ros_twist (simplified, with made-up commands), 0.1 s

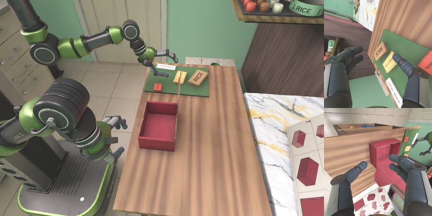R 478 -110 192, 17 58 -80, -13 81 57, 49, tips 0 -34 145, 12 33 147, -12 33 146. L 579 331 128, 89 2 -45, -44 -20 -88, 67, tips 0 43 145, 12 -42 147, -12 -42 147. Base. Camera 641 -390 663, -9 65 -75, 99 13 -1

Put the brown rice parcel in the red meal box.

right_twist: {linear: {x: 0.000, y: 0.000, z: 0.000}, angular: {x: 0.00, y: 0.00, z: 0.00}}
right_gripper: {position: 0.049}
right_thumb: {thumb_x: 0.000, thumb_y: 0.000, thumb_z: 0.000}
right_index: {index_x: 0.000, index_y: 0.000, index_z: 0.000}
right_middle: {middle_x: 0.000, middle_y: 0.000, middle_z: 0.000}
left_twist: {linear: {x: 0.103, y: 0.045, z: -0.032}, angular: {x: -0.73, y: 0.01, z: 1.50}}
left_gripper: {position: 0.068}
left_thumb: {thumb_x: 0.000, thumb_y: 0.000, thumb_z: 0.000}
left_index: {index_x: 0.000, index_y: 0.000, index_z: 0.000}
left_middle: {middle_x: 0.000, middle_y: 0.000, middle_z: 0.000}
cmd_vel: {linear: {x: 0.000, y: 0.000}, angular: {z: 0.00}}
